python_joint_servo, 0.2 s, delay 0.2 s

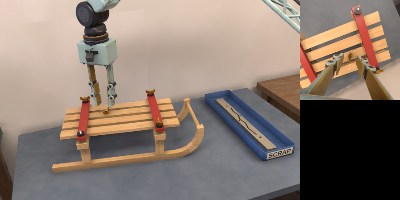R joints -19 47 83 1 49 -103, 873 297 209, -1 1 -100, 85 52 0, 48. Torso joints 146. Base. Camera -97 773 764, 72 -52 -47, -61 -79 -5
arm.servo_j([-0.334, 0.828, 1.454, 0.017, 0.864, -1.796])
arm.gripper.move(0.048)
torso.move(0.146)
base.move(0.000, 0.000, 0.000)

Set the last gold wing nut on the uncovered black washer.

arm.servo_j([-0.338, 0.833, 1.460, 0.000, 0.849, -1.781])
